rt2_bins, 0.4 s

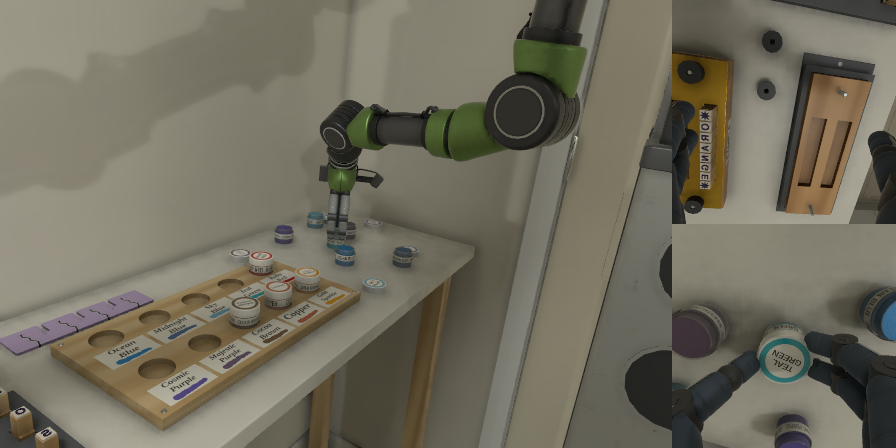R 455 -334 40, -1 1 -100, -50 86 1, 32, tips 0 -26 144, 12 23 146, -12 23 146. L 408 640 118, -7 -8 -99, -100 -5 7, 126, tips 0 75 145, 12 -74 147, -12 -74 147. Base. Camera -63 523 378, 49 -81 -31, -84 -54 8

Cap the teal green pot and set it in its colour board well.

0 128 128 122 128 128 128 222 128 128 128 128 128 128 128 128 128 128 128 128 128 128 128 0 128 128 128 128 128 128 128 128 128 128 128 128
